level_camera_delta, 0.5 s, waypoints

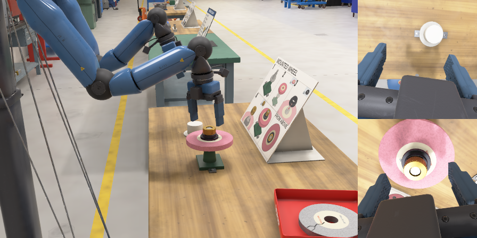R 72 443 1276, 8 100 0, -73 5 68, 94. L -5 368 1616, 37 93 -7, -6 -6 -100, 94. Base. Camera 597, -1 33 95, 100 3 0

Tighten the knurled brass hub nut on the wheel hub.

R413471501500500479500 L499500500 B500500500
